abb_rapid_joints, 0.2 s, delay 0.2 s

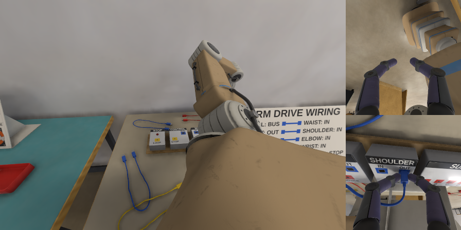R joints 124 56 92 84 60 48 -89, -17 -623 897, -28 36 -89, -83 -56 3, 13, tips 0 -13 144, 0 17 146. L joints 145 41 -101 132 -84 59 -109, 213 262 1084, -22 3 -98, -30 -95 4, 28, tips 0 23 146, 0 -22 147. Torso joints 463. Base. Head -65 38. Camera 59 -79 1345, 33 -71 -62, -91 -42 0
T_ROB_R: MoveAbsJ [123.9,56.1,92.0,84.0,60.5,47.6,-89.5], vmax, fine, tool0;
T_ROB_R: g_MoveTo 13.3;
T_ROB_R: Set_thumb [0.0,-13.2,144.5];
T_ROB_R: Set_index [0.0,16.7,146.1];
T_ROB_L: MoveAbsJ [144.9,40.9,-100.6,132.2,-83.9,58.6,-108.7], vmax, fine, tool0;
T_ROB_L: g_MoveTo 28.1;
T_ROB_L: Set_thumb [0.0,22.7,146.1];
T_ROB_L: Set_index [0.0,-21.9,146.6];
Set_torso [463.3];
Set_base [0.0,0.0,0.0];
Set_head [-64.9,38.0];

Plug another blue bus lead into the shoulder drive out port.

T_ROB_R: MoveAbsJ [127.6,55.5,88.9,81.9,62.4,50.5,-87.4], vmax, fine, tool0;
T_ROB_R: g_MoveTo 26.6;
T_ROB_R: Set_thumb [0.0,-21.5,145.4];
T_ROB_R: Set_index [0.0,21.7,146.1];
T_ROB_L: MoveAbsJ [144.8,41.0,-100.6,132.3,-84.0,58.5,-108.8], vmax, fine, tool0;
T_ROB_L: g_MoveTo 28.9;
T_ROB_L: Set_thumb [0.0,23.5,146.4];
T_ROB_L: Set_index [0.0,-22.3,146.9];
